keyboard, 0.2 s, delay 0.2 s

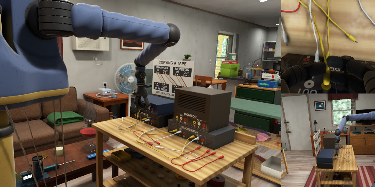R 27 405 1584, 9 99 7, -65 1 76, 1, tips 0 -15 158, 15 6 159, -15 13 160. Base. Camera 1319, 1 18 98, 100 -3 0

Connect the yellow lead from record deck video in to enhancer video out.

> d4 w3 x1 thumb 0 2 -1 index 0 -2 -1 middle 0 -2 -1
